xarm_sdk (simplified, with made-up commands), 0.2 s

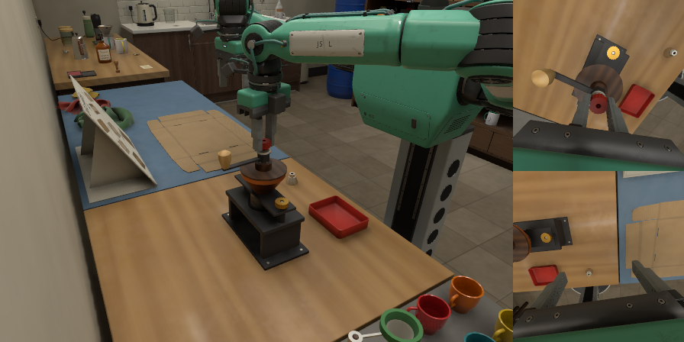R 539 -216 305, 0 1 -100, 0 -100 -1, 110. L 603 15 249, 0 0 -100, -98 -18 0, 27. Base. Camera 1008 592 568, -49 -73 -48, -83 55 1
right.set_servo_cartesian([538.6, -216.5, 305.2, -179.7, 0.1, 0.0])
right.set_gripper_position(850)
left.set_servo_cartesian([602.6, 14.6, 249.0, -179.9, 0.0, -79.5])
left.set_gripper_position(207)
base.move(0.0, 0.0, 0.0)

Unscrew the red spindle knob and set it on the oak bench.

right.set_servo_cartesian([538.5, -216.0, 305.3, -179.7, 0.1, 0.0])
left.set_servo_cartesian([602.0, 16.0, 248.9, -179.8, -0.4, -51.6])
left.set_gripper_position(0)
base.move(-0.1, -0.1, 0.0)
